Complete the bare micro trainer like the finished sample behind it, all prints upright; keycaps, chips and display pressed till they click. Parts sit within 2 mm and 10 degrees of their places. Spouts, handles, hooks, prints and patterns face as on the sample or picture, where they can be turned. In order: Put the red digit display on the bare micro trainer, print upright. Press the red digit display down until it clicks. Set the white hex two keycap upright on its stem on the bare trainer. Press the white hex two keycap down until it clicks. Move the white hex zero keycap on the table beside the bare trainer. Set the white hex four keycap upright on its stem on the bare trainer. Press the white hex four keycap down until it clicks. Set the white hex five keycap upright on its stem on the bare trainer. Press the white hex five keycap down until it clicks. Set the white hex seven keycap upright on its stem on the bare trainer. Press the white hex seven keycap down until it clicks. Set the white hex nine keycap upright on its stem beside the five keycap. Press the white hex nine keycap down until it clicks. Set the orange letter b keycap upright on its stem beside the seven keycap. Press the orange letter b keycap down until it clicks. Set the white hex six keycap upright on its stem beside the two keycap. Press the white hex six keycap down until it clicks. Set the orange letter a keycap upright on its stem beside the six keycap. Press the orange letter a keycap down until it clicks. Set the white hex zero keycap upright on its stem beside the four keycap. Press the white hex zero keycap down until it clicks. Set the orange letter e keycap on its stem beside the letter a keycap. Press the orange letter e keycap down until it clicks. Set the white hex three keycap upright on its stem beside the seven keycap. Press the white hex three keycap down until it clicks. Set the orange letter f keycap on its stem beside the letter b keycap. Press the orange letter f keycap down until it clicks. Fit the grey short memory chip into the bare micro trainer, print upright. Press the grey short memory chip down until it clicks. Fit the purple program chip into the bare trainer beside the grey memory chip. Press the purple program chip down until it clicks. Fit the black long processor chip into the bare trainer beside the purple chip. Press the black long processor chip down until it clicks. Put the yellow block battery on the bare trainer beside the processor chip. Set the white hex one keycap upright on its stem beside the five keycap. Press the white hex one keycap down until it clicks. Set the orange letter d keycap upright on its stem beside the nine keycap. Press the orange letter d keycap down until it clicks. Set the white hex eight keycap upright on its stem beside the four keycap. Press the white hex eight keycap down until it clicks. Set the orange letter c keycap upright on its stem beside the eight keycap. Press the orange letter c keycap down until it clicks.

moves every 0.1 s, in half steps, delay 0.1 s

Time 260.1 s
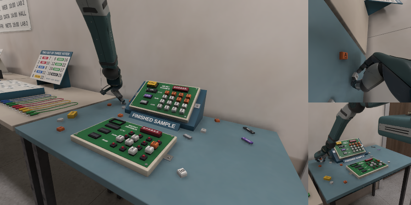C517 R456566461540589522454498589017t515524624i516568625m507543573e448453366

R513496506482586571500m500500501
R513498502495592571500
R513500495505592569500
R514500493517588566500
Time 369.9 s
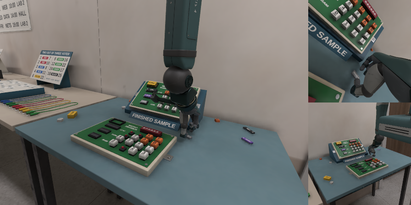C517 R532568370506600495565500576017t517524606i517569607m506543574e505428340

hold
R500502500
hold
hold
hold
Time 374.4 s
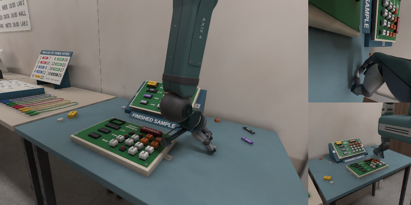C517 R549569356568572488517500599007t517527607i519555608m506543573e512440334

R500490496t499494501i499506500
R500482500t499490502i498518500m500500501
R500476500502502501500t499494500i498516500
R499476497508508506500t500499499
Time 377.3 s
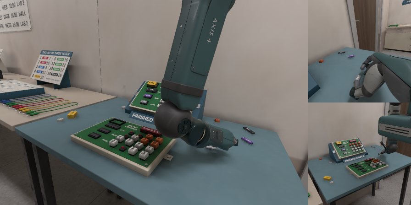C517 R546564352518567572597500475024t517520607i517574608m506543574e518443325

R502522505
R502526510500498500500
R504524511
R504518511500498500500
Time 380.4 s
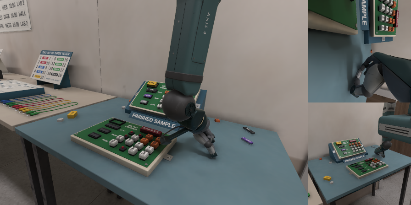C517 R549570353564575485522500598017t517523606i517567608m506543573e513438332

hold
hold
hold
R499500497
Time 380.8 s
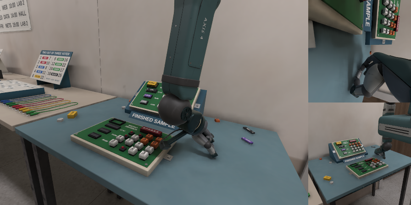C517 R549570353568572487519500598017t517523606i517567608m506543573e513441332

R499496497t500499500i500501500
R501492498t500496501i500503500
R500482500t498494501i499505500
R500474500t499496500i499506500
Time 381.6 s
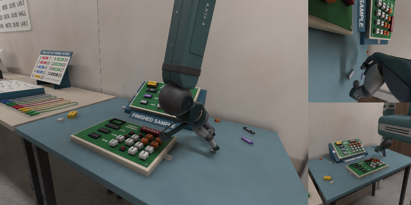C517 R549563352568572487519500598025t516519607i516574608m506543573e513435332

hold
R501500498
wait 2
R500498500506506505500t501504500i501495500
R500498500515514511500
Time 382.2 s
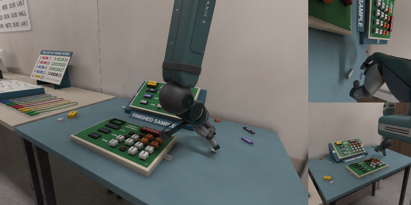C517 R549563352568572487520500598025t516519607i516574608m506543574e513434332

R503498499526526519500t501504500i501495500
R502498496538538527500
R503496495552550536500t500503500i500499500
R502496492561558540500t500498500
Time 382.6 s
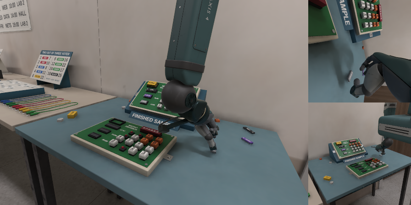C517 R549563352553584491541484590018t517523607i517569608m506543574e514433331

R502496492566562543500t500501500
R502498492570564544500t500498500i500499500
R501500489570566544500t500502500i499500500
R499502488571564543500i499500500
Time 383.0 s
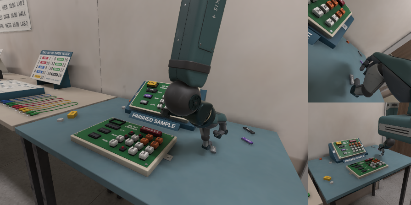C517 R548562351529595512576469557017t517524607i517568608m506543574e516433328

R497502488571562541500i500501500
R499504488568560539500
R499504488561552536500
R498504490551544529500
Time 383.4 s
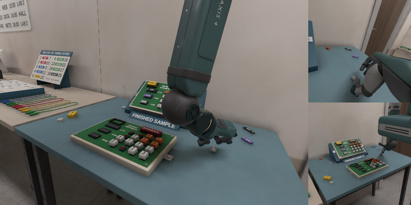C517 R547563351514584552599484498016t517525607i517569608m506543574e518436325

R497504492537530520500i500499500
R496506494521518512500
R497506496511508505500
hold
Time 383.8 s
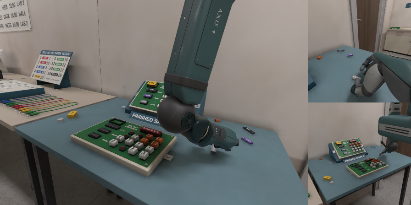C517 R546563350516572567597500477016t517525607i517568608m506543574e519440324

R500500500500500500500
hold
hold
R502502501
R504508502
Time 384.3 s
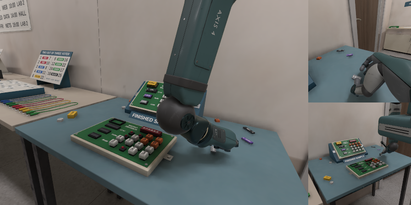C517 R546563350516572568597500477016t517525607i517568608m506543574e519440324

R506516505
R507522508
R506524510500498500500
R506522512
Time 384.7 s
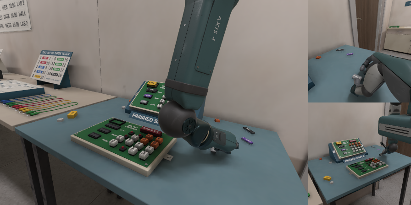C517 R547566351516572568597500477016t517525607i517568608m506543574e518443324

R504518511
R503512508
hold
hold
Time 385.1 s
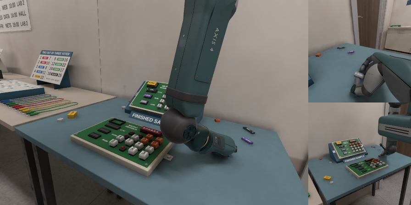C517 R548570353515572568598500478016t517525607i517568608m506543574e518447325

hold
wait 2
Rt501505500i501495500
hold
Ri501495500
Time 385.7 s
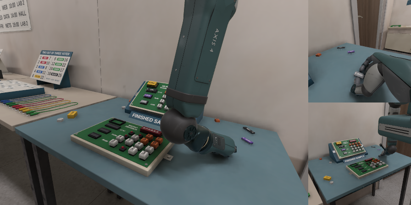C517 R548570353515572568598500478012t517527607i518566608m506543574e518447325

Ri500495500
Rt500501499i500495500
R500500500497498501500t499497500i500495500
R499500502490494502500i500495500
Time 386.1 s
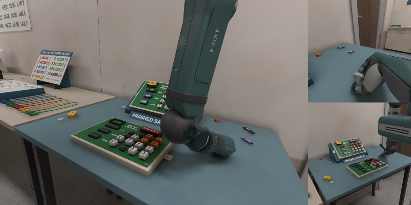C517 R548570353515572568598500478006t518531606i518560608m506543574e518447325

R499498502483490503500i501495500
R502498501469480505500i501495500
R502498501454468504500i501495500
R502496501442452501500t500502499i500500499
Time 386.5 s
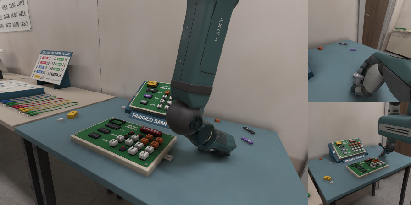C517 R548570353507582556599500488007t517527607i519555608m506543574e518442325

R501498503437440497500m500500499
R501498503444440493500t500502499
R501498503455446492500
R502500501469460492500
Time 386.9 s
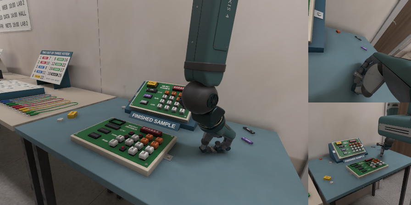C517 R548571351495598519596500528007t517528607i519556608m507543573e517433326

R502500501481474493500
R500500500491486496500
hold
hold
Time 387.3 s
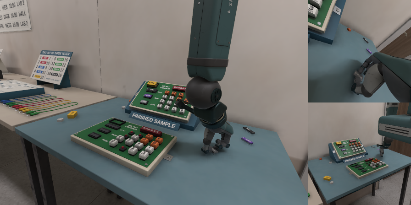C517 R548571351497600506590500544007t517528607i519556607m507543573e517431326

R498500499504506502500m500500499
R498500499509512504500
R497500496514522507500t500499500i500501500m500500501
R497500496519526507500t500496501i500503500m500500501
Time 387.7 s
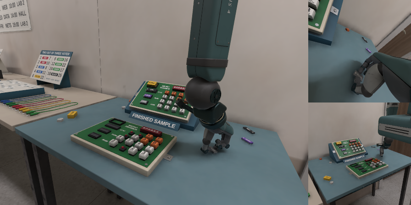C517 R548571351496600509592500540007t517528607i519556608m507543573e517431326

R497500496517524506500t499494501i499506500
R497502496512516503500t499495500i498511500
R498500499506508501500t500500499
R500500500m500500501
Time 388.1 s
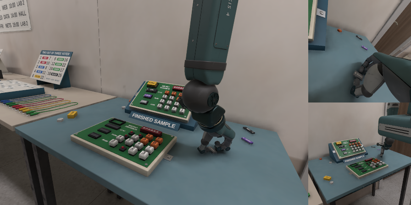C517 R547571351494598521597500525016t516523607i518564608m507543574e517432325

hold
Rt500501500i500501500
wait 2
R498500499t501505500i501495500
R496500498498498499500
Ri500495500
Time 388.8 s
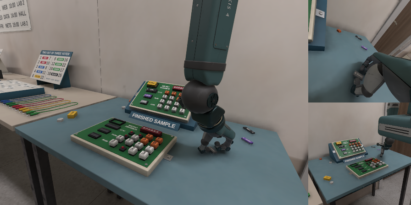C517 R547571351495597522597500525015t517526606i517568608m507543574e517432325

Rt500502500i500495500
Rt500502500i500495500
Rt500497500i501495500
Ri501495500
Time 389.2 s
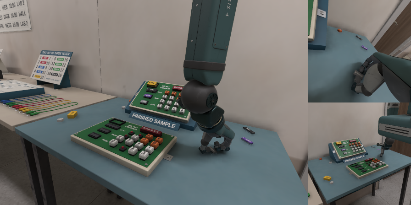C517 R547571351495598521597500525007t518530607i518561608m507543574e517432326

Ri501495500
Ri500495500
Ri500495500
R499498502t500501499i500499499
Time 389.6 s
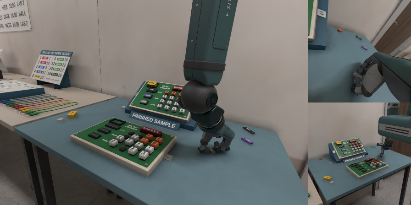C517 R547571351495598521597500525008t518527606i519555608m507543574e517432326

R495484502t500504499i501498498m500500498
R488466501500498500500t500507498i501497497m500500497
R471444501500496500500i501495497
R446430505500492500500m500500497
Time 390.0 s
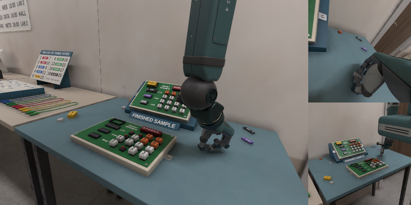C517 R546567351495598521597500526006t518529607i519556608m507543573e517429326

R409442510500486500500m500500497
R377464512499480502500m500500497
R356486513499476502500m500500497
R352496513502472501500
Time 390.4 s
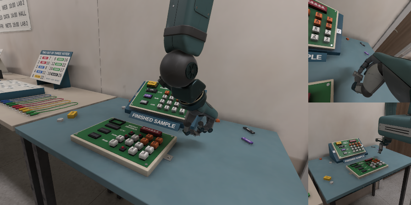C517 R529556352493598520594500534005t518530607i519557609m507544569e511417331

R349500514502470501500t499503497m500500497
R349500514501466503500
R350502517499462502500m500500497
R350502517502458501500
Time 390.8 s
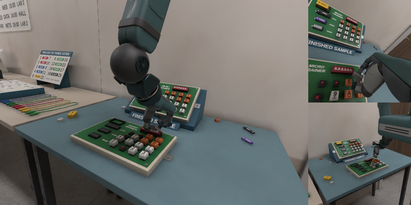C517 R499555354488598519585500553005t518530607i519557609m507544566e500420344

R348502516502454501500
R351502515501452503500m500501498
R367508514499456502500
R390516512501462503500
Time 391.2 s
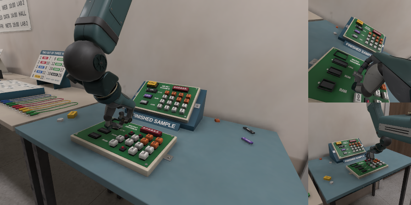C517 R470556356483598514564500577005t518530607i519557609m507544564e478425359

R432528507501476503500
R469534505
R492524503
hold
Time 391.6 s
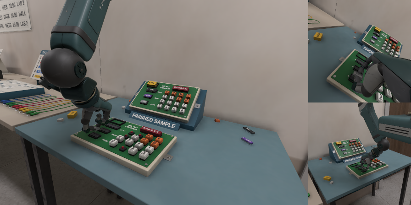C517 R455560358481597511550500587006t518530607i519557609m507545563e464431365

hold
hold
R500500500
hold
hold
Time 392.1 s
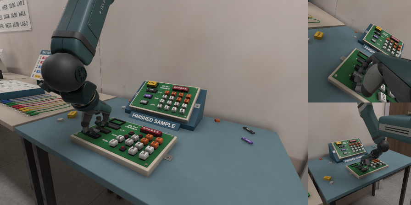C517 R455562358480597511550500587006t518530607i519557609m507545563e463433365

R502506496502502501500
R501510494501504503500
R501512494501504503500
R501508498
R502508501
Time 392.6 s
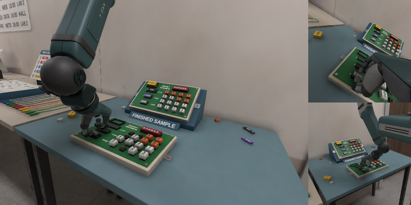C517 R455563357479597512551500586006t518530607i519557609m507545563e464435365

R502506501
R502504501
R504502502500502500500
hold
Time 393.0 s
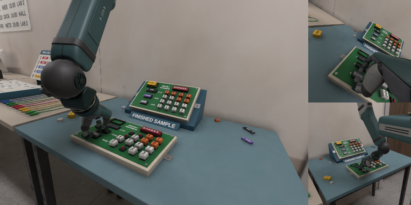C517 R455564357479597512552500586006t518530607i519557609m507545563e464436365

hold
R501500503
hold
Rt499502499i501495497
R499500502t500501499i500498499
R498498499t500499500i500501500
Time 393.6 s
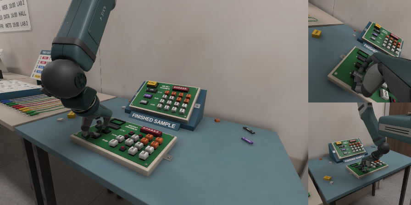C517 R455564357479597512552500585006t518530607i519557609m507545563e464436365

R498494499t500496501i500503500
R500488500500500500500t500494501i500506500
R500478500t499494499i499510499m500499505
R498474499t500500498i499508499m500498507
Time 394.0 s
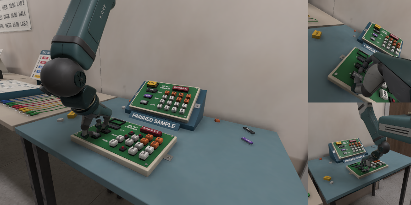C517 R455563357479597513552500585011t518527608i519560609m507545563e464435365

R492484489490498502500i499504499m500499509
R486498482483496503500
R483504476478494505500t500502500m499501504
R484506479480496504500m499501503
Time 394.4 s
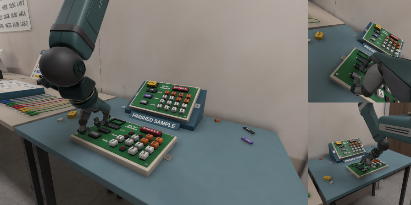C517 R453560355478597507551506586014t518526606i518567608m507543571e463430365

R491508487488498503500
R496512494m500500501
R500520500
R500526500
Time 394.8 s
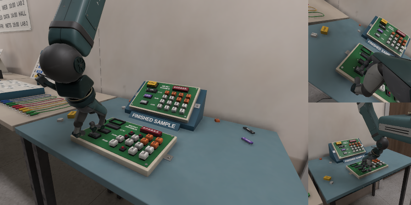C517 R451562351476597497549515586013t518527606i517567608m506544574e461428365

R500526500
R497526496i499502503
R496524494
hold
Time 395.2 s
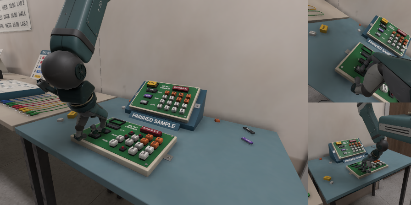C517 R452564352476597499549513586011t518528606i519563603m506544574e461431365

R495522493495500502500i498506507
Ri498507508
Ri497508509
Ri497509510
R493518492t500498500i496513511
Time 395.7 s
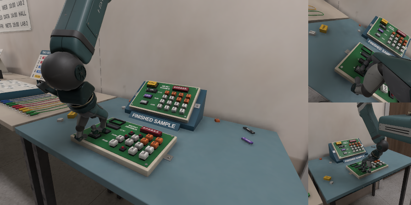C517 R452564353477597500549512587010t518528606i519562602m506544574e462432365

R493502492t499498500i495515512
R495488493i495516511
R495480496i495516508
R502478501t500499500
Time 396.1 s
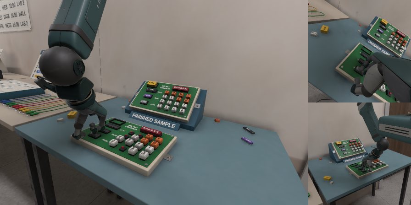C517 R452562351477597498549514586016t517526606i516570611m506544574e461429365

R522484504497510501500i498507501
R553492505500520500500i501494496
R588498507501530498500i502490494
R615500511502536496500i502491495
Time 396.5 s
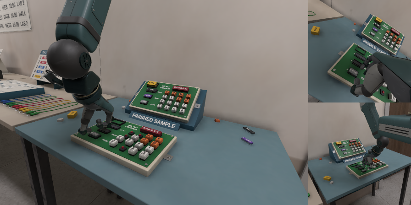C517 R458559352476597500556514581020t517525606i516576612m506544574e467425363

R634500513503538495500i501495497
R642500513503538495500
R647500513503534495500
R647500513501530494500
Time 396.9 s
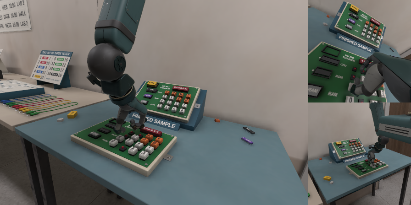C517 R485559356479598507576511564016t517525606i517569608m506544574e488421353

R648500511501526494500
R648500511501524494500
R647500513501520494500
R645500512501518494500
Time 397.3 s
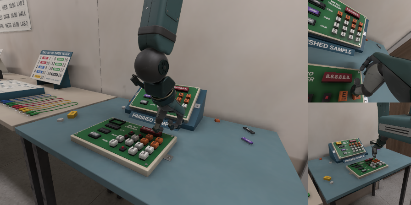C517 R514559359484598511587508549016t517525606i517569608m506544574e502418341

R645500512501516494500
R645500512501514494500
R645500512501512494500
R645498512501510494500
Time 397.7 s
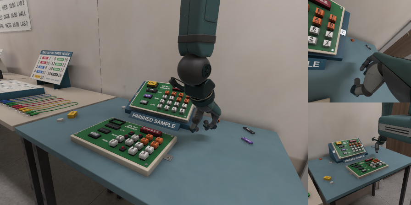C517 R544559363489599513592505540016t517525606i517569608m506544574e510420332

R642500513499508493500
R641500512499508493500
R625502511500506496500
R604506510500506496500
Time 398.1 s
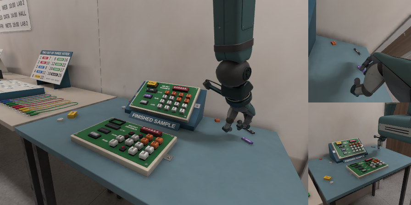C517 R572559366493599513594502534016t517525606i517569608m506544574e516427326

R566520505
R530530501
R507524499
hold
